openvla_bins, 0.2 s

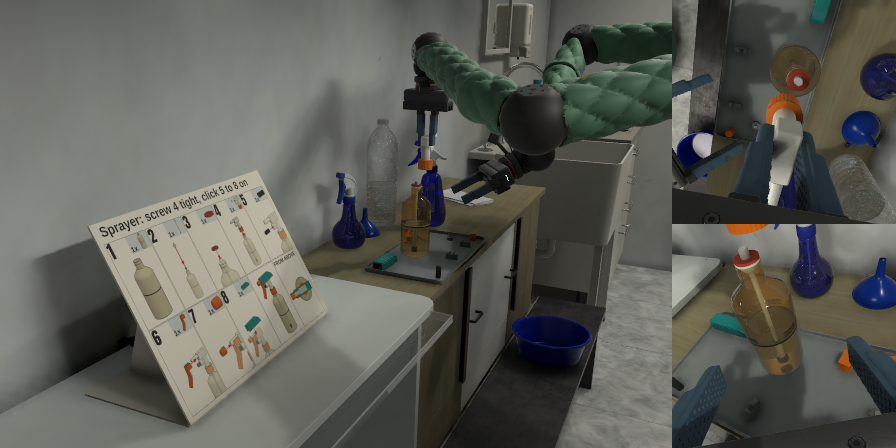R 313 -77 1649, -88 47 7, -8 -28 96, 94. L 220 -203 1602, -1 96 28, -89 -13 44, 17. Base. Camera 535, 0 -96 -28

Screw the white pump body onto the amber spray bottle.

100 155 122 127 132 141 219 116 131 118 128 105 121 0 128 128 128
